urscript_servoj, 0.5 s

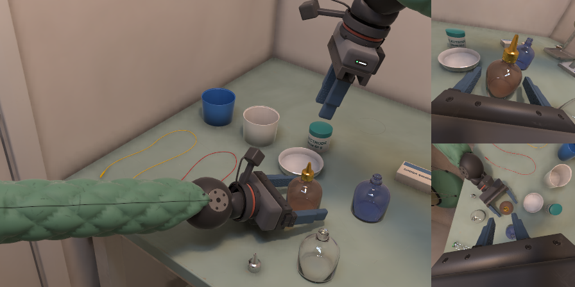R joints -10 109 -2 101 120 -68 117, 648 -661 238, 9 24 -97, 94 -35 -1, 36. L joints 72 -20 -105 60 125 1 134, 655 -656 31, 11 -96 -26, -99 -12 0, 90. Torso joints 650. Camera 37 -273 660, 77 -25 -59, -30 -95 3
servoj([-0.1690, 1.9062, -0.0310, 1.7655, 2.1005, -1.1827, 2.0353]) # right
rq_move(172) # right
servoj([1.2541, -0.3526, -1.8331, 1.0477, 2.1857, 0.0217, 2.3309]) # left
rq_move(46) # left
set_torso([0.650])

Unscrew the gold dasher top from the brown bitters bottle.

servoj([-0.1701, 1.9065, -0.0302, 1.7648, 2.1010, -1.1829, 2.0350]) # right
servoj([1.2548, -0.3537, -1.8354, 1.0473, 2.1896, 0.0291, 2.3366]) # left
rq_move(144) # left
